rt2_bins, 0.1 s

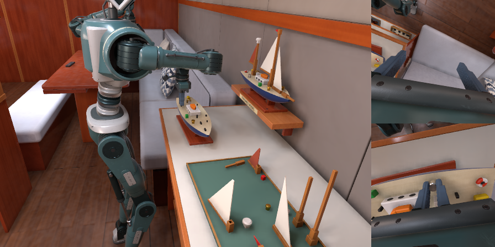R 348 59 118, 0 0 -100, 14 99 0, 14. L 174 458 360, 1 -1 -100, 0 100 -1, 110. Base. Camera -106 -1139 629, 33 83 -44, 93 -36 2

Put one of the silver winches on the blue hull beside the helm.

0 128 128 127 128 128 128 255 128 128 128 128 128 128 0 128 128 128
